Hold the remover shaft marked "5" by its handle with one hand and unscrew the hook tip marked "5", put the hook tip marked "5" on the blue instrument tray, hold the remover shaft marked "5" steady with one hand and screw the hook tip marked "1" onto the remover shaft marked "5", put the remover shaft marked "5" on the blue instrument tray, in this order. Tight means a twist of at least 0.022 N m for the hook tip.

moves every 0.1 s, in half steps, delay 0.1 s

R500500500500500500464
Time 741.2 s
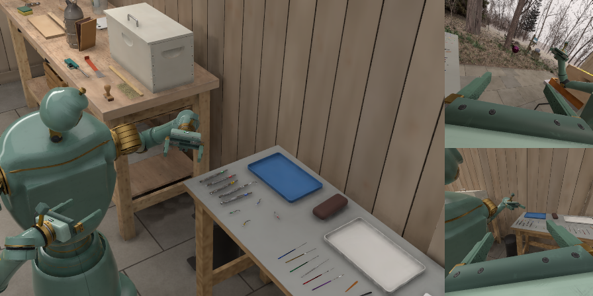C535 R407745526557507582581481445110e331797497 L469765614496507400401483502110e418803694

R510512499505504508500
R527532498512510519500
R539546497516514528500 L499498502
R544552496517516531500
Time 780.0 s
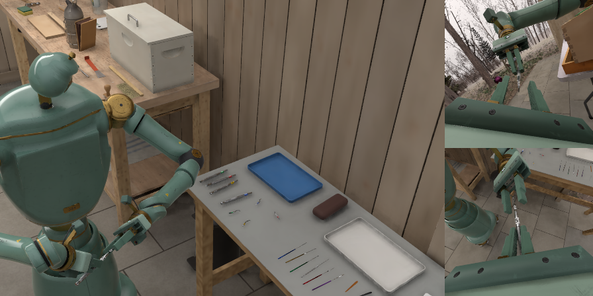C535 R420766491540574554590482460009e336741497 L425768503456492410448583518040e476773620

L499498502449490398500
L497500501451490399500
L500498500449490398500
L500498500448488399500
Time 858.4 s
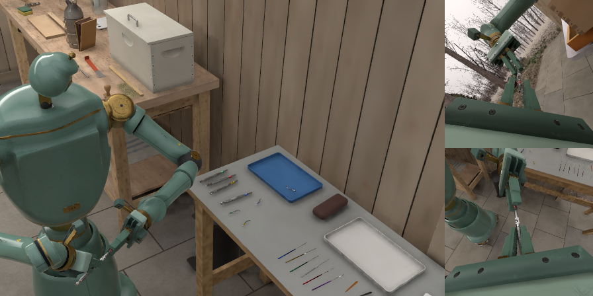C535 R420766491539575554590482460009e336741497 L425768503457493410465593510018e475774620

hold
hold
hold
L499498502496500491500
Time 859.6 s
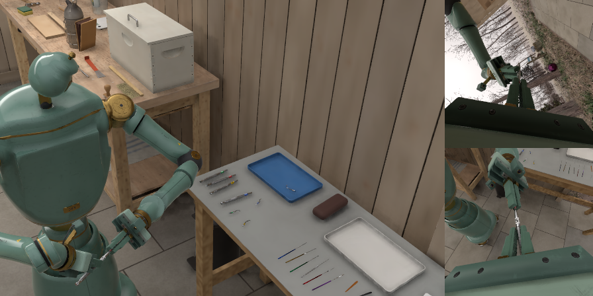C535 R420766491539575554590482460009e336741497 L425768503457493410575553460004e475774620

L499498502451490399500
L499498502450490396500
L499498502451490399500
L499498502451492399500
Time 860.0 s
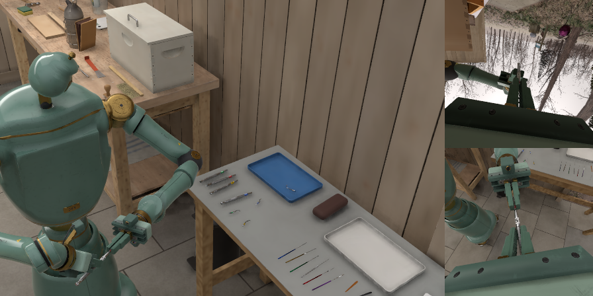C535 R420766491539574554590482460009e336741497 L425768503457493410588472461004e475773620

L499500502451492399500
L500500500450490396500e507488497
L499500502449490398500
L499498502449492398500e512478496
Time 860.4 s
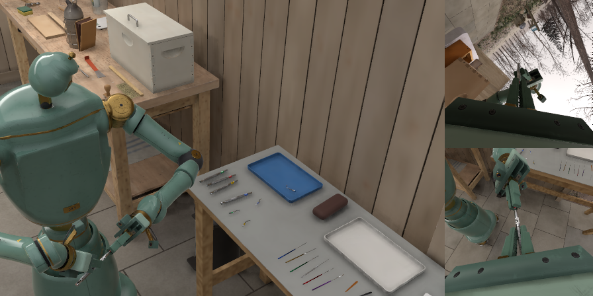C535 R420766491539575554590482460009e336741497 L425768503457492410542410487004e476772620

L499498502452492397500
L499498502452492397500
L497500501451490399500e520454486
L497500501449490398500
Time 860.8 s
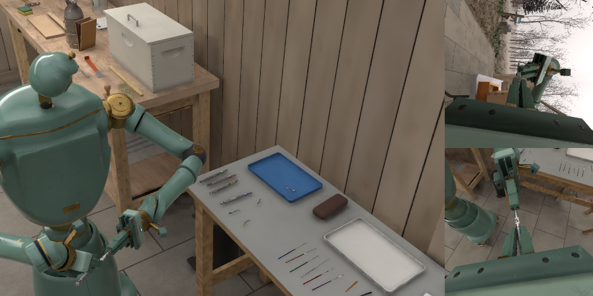C535 R420766491539575554590482460009e336741497 L425768503457493410469408522004e480764618

L498498499452492397500
L500498500452492397500
L499498502450492396500
L497500501450492396500e506462485
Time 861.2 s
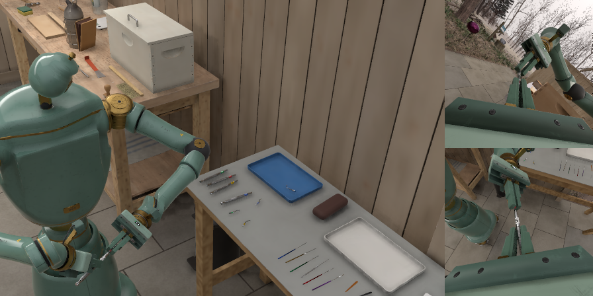C535 R420766491539575554590482460009e336741496 L425768503457493410416466543004e482756615

L497500501452492397500
L497500501450492396500
L497500501452492397500
L498500499452492397500e501464482
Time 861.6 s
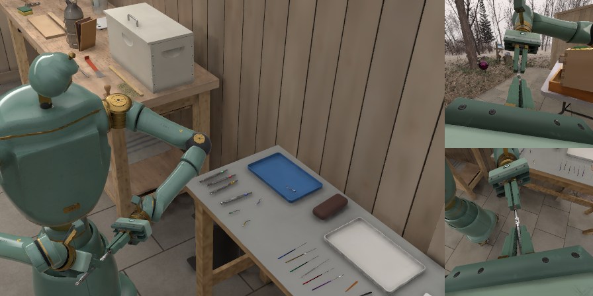C535 R420766491539575553590482460009e336741497 L425768503457493410419547535004e483749612

L497498501452492397500
L497500501453492402500
L497500501471496439500
L500500500489500475500
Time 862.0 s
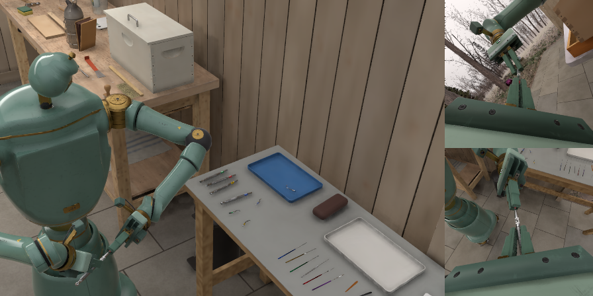C535 R420766491539575553590482460009e336741497 L425768503458493410464593510004e483743610

hold
hold
L497500501502500501514
hold
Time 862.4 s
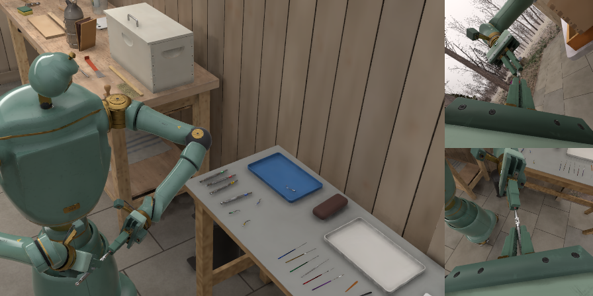C535 R420766491539575554590482460009e336741497 L425768503457494410466593510018e483743610

hold
hold
L500498500503500507500
L499498502519502542500e500510504
L499498502538506581500
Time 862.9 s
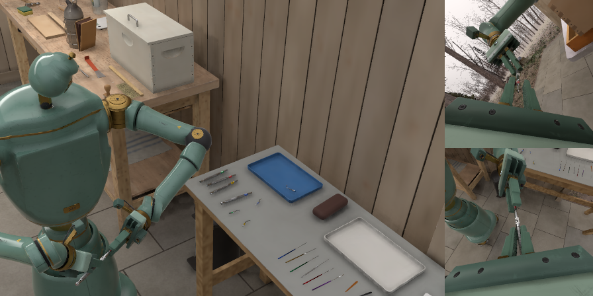C535 R420766491539575554590482460009e336741497 L425768503458494410455588515018e483744610

L499498502546508599500
L502500501548508603500e499532513
L501498503550508604500
L499496502550510604500
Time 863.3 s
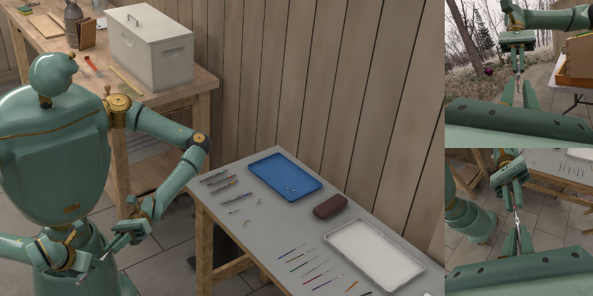C535 R420766491539575554590482460009e336741497 L425768503457494410412526540018e483750613

L499498502550510604500e495534513
L502500501550508604500
L500498500548508603500
L499498502548508603500e491534511
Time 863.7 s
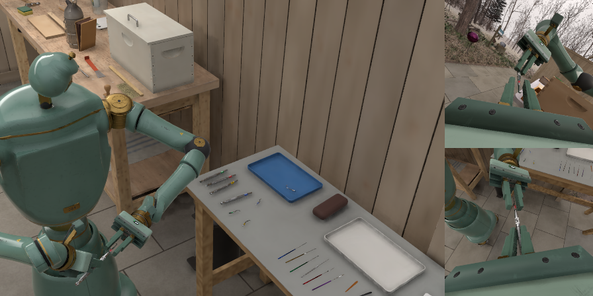C535 R420766491539575554590482460009e336741497 L425768503457493410426445540018e481758616

L499498502550508604500
L499498502551508602500
L499500502550508604500e485544514
L501498503548508603500
